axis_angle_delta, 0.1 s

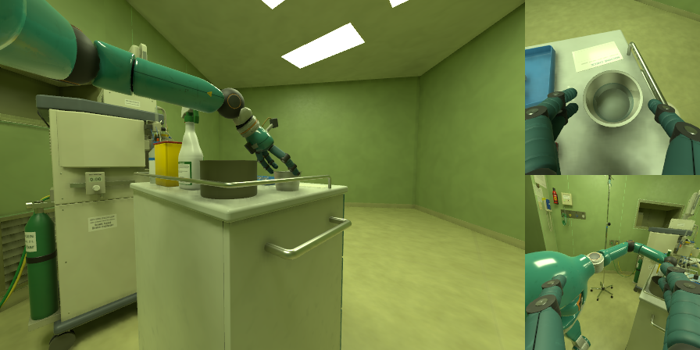R 366 -50 1257, -52 85 -7, 84 52 14, 126, tips 0 -75 146, 12 74 147, -12 74 147. L 626 436 984, 69 -16 -70, -28 -96 -6, 99, tips 0 60 146, 12 -57 147, -12 -57 147. Camera 164 64 999, 71 70 -5, 70 -71 0

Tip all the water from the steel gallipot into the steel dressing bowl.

right position: -0.1 0.0 0.0
left position: 1.0 -0.2 -1.7; rotation: -0.91 -0.30 0.27 0.1; gripper: 9.4; thumb: 0.0 -0.3 0.1; index: 0.0 0.3 0.1; middle: 0.0 0.3 0.1
